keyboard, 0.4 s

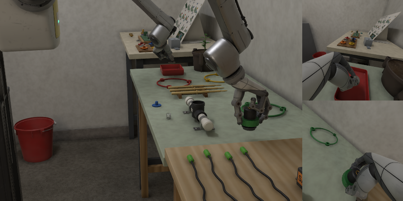R 292 429 1157, 1 100 -1, 97 0 24, 47, tips 13 19 134, 27 82 135, 7 82 135, -11 47 60. L 93 422 2050, 54 77 34, 53 0 -85, 0, tips 17 -40 134, 17 -63 136, 7 -49 68, -11 -47 61. Camera 500, -1 30 95, 100 2 0

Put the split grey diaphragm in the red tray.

R> x15 L> d8 f7 w12 x1
